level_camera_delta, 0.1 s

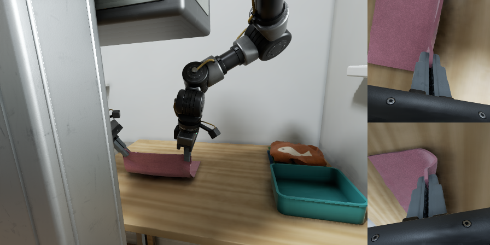R -1 284 672, -8 94 34, -27 31 -91, 3. L -231 284 740, 58 81 10, -28 31 -91, 3. Base. Camera 388, -1 24 97, 100 5 0

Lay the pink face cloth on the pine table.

R497517485502500499497 L496518487502499500497 B500500500
